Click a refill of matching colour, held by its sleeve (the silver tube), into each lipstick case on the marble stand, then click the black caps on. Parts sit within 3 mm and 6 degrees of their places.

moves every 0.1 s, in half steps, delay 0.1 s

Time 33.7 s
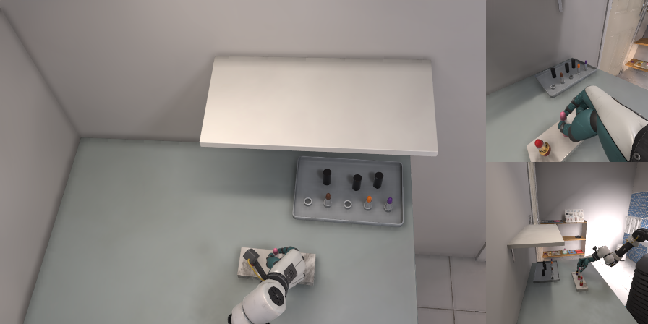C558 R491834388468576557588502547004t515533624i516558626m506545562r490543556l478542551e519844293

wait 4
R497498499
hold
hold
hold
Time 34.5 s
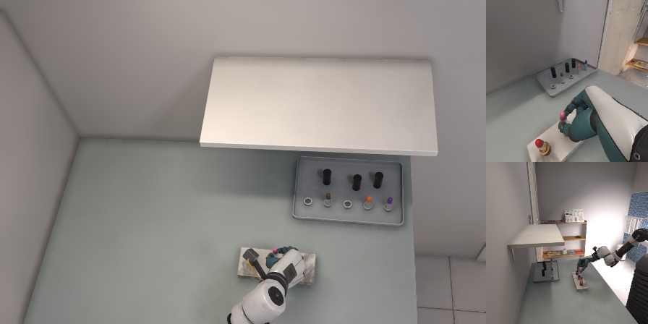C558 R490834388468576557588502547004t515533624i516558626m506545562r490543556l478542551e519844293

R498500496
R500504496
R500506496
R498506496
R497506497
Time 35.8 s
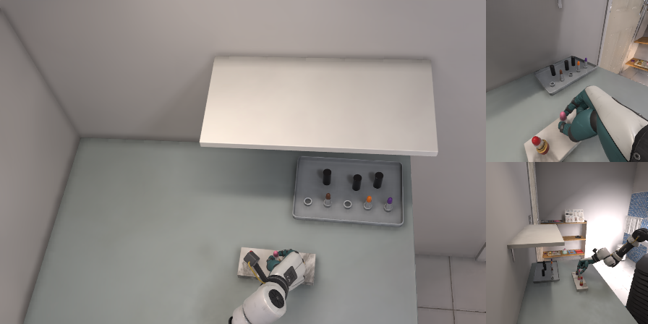C558 R491838388468576557588502547004t516533624i516558626m506545562r490543556l478542551e519845290

hold
R497508497t503523492i504478491m500500502r500499501l501500501
R497522497t505537482i507465480r500499502
R498528496t506543476i509459474m500500501r500500501l500500501
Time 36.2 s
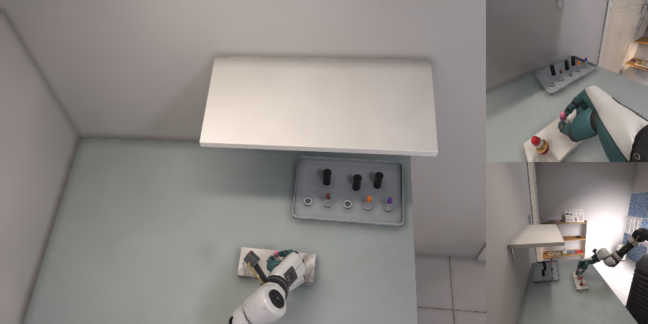C558 R490840388468576557588502547002t516534624i516558626m506545564r490542557l479542551e518846289

R499524498i510459473
R499522498m500500499r500501499
R499526498l500500499
R499528498
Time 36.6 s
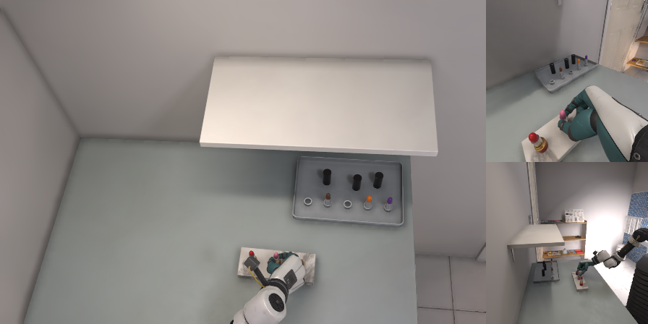C558 R490842388468575558588501547002t518535624i516558625m506545563r490543556l478542551e518846287

R500530500
hold
hold
R501516502
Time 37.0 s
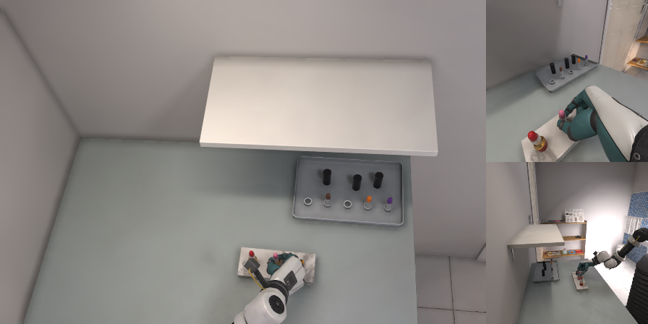C558 R490843387468574559588501547002t520535624i516558625m506545563r490543556l478541551e518846286

R501506502
R501498502
R500492500
R500492500
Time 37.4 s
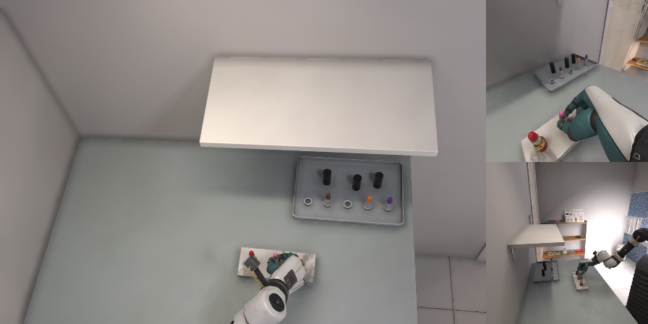C558 R490842387468576557588502547002t519535624i516557625m506545563r490543556l478541551e519846287

hold
hold
R500496500t502533484i507467482
R500498500t500512496i502488496
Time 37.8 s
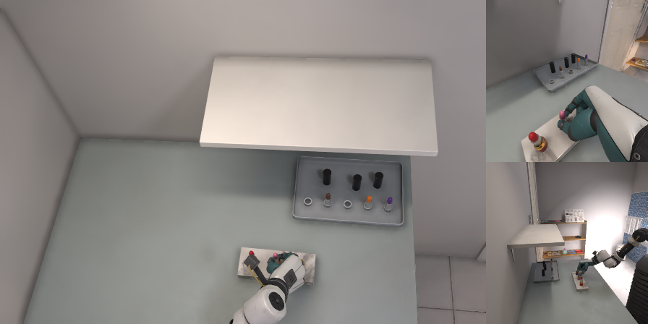C558 R490842388468576557588502547002t518534624i516557625m506545563r490543556l478541551e518846288

Rt500499500i500501500
Rt500497500i500503500
Rt500496500i499505500
R499498498t498491500i499512500m500498503r500498503l501499504
Rt497491500i499510500m500497505r500499503l500499503
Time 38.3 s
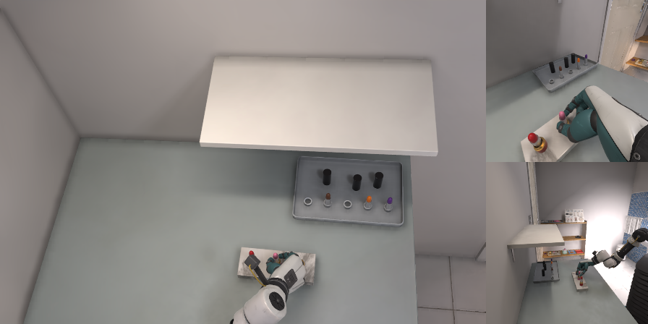C558 R491843388468576557588502547009t518530624i516561625m506545563r490543556l478541551e518846288

Rt497494500i500506500m500499507r500498507l501498506
Rt498499500m500500504r500500504l500499503
Rm500500504r500500504l500500503
Rt500502500m500500502r500500502l500500502
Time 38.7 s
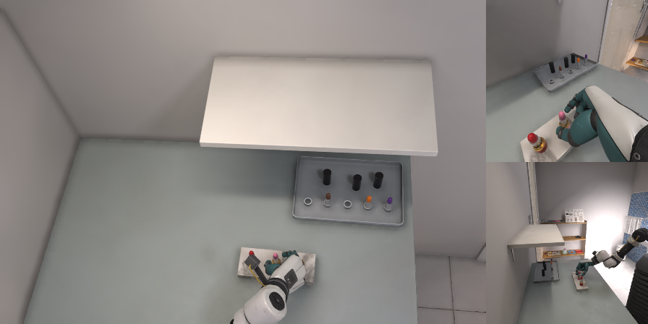C558 R491843388468576557588502547018t515523625i515570625m507543570r490541563l478539557e518846288

R503488492t500501500m500500502
R512470482502502499500m500500502r500500502l501500502
R533456480502510499500m500500502r500499502
R557452487502520499500l501500501
